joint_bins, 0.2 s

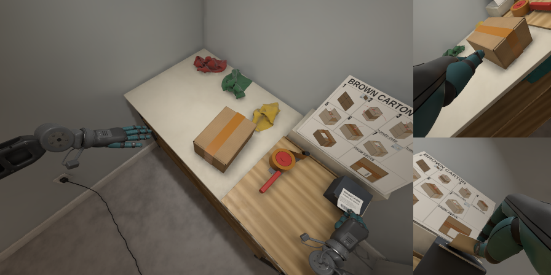R joints -20 72 -46 111 -62 -95 136, 354 -505 924, 68 -53 -51, 40 -31 86, 0, tips 15 40 123, 17 51 124, 7 45 63, -10 43 56. L joints 61 94 -82 118 106 -35 -37, 426 358 1015, 4 -5 -100, -67 74 -6, 28, tips 56 -104 75, 26 -141 100, 4 -153 102, -18 -144 98. Torso joints 452. Base. Head 10 62. Camera 223 11 1597, 46 8 -88, 17 -98 0

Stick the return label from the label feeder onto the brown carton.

124 136 130 151 130 117 119 0 128 128 128 128 128 128 128 128 128 128 128 128 128 128 128 128 128 128 128 75 128 128 128 128 128 128 128 128 128 128 128 128 128 128 128 128 128 128
